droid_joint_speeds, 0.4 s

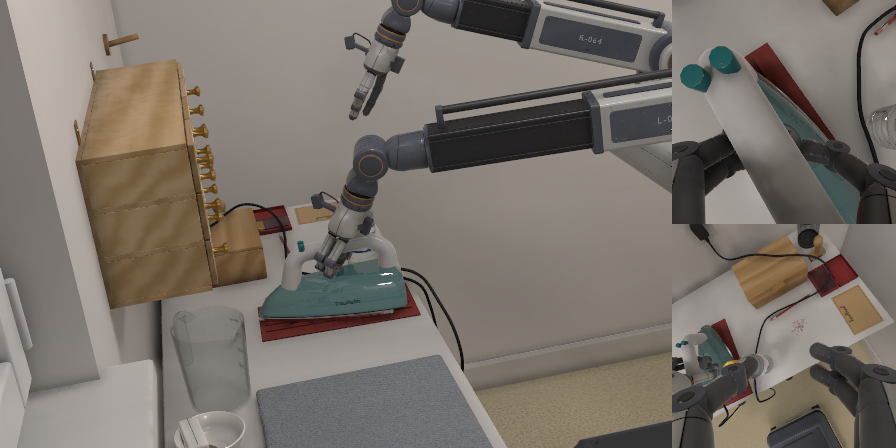R joints 11 108 115 0 -80 106, 665 -288 318, 47 -10 -88, -42 -90 -13, 49, tips 0 -34 145, 12 33 146, -12 33 146. L joints -14 85 256 7 -63 63, 788 -46 90, 35 -20 -92, -62 -78 -7, 27, tips 0 22 129, 12 -17 129, -12 -27 131. Torso joints 659. Camera 988 1544 867, -12 -91 -39, -98 18 -11

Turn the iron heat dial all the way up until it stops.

[0.00, 0.00, 0.000, 0.00, 0.00, 0.00, 0.60, 0.000, 0.000, 0.000, 0.000, 0.000, 0.000, 0.000, 0.000, 0.000, 0.00, 0.00, 0.008, -0.02, 0.00, 0.05, 0.75, 0.000, 0.021, 0.006, 0.000, -0.008, 0.000, 0.000, -0.033, 0.009, 0.000]
